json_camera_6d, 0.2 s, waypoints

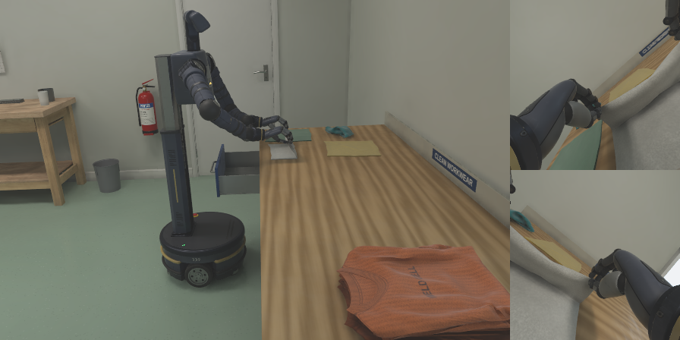R 174 -145 2139, 76 60 23, 64 -74 -18, 0, tips 17 44 122, 21 58 125, 3 56 125, -13 51 122, -28 54 109. L 168 -221 2350, 76 61 22, -64 66 38, 0, tips 17 -45 122, 20 -60 126, 4 -56 124, -13 -53 121, -28 -55 109. Base. Camera 1490, -4 -94 -34
{"right": {"position": [0.174, -0.145, 2.139], "rotation": [-0.063, -0.287, 0.956, 0.644, -0.744, -0.181], "gripper": 0.000, "thumb": [0.017, 0.044, 0.122], "index": [0.021, 0.058, 0.125], "middle": [0.003, 0.056, 0.125], "ring": [-0.013, 0.051, 0.122], "little": [-0.028, 0.054, 0.109]}, "left": {"position": [0.168, -0.221, 2.350], "rotation": [-0.088, 0.433, -0.897, -0.643, 0.663, 0.383], "gripper": 0.000, "thumb": [0.017, -0.045, 0.122], "index": [0.020, -0.060, 0.126], "middle": [0.004, -0.056, 0.124], "ring": [-0.013, -0.053, 0.121], "little": [-0.028, -0.055, 0.109]}, "base": [0.000, 0.000, 0.000]}

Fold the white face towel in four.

{"right": {"position": [0.167, -0.141, 2.139], "rotation": [-0.062, -0.293, 0.954, 0.628, -0.754, -0.191], "gripper": 0.000, "thumb": [0.017, 0.054, 0.118], "index": [0.020, 0.049, 0.122], "middle": [0.004, 0.052, 0.123], "ring": [-0.013, 0.051, 0.122], "little": [-0.028, 0.054, 0.109]}, "left": {"position": [0.161, -0.217, 2.353], "rotation": [-0.081, 0.437, -0.896, -0.626, 0.677, 0.387], "gripper": 0.000, "thumb": [0.016, -0.053, 0.119], "index": [0.021, -0.051, 0.122], "middle": [0.004, -0.053, 0.123], "ring": [-0.013, -0.053, 0.121], "little": [-0.028, -0.055, 0.109]}, "base": [0.000, 0.000, 0.000]}
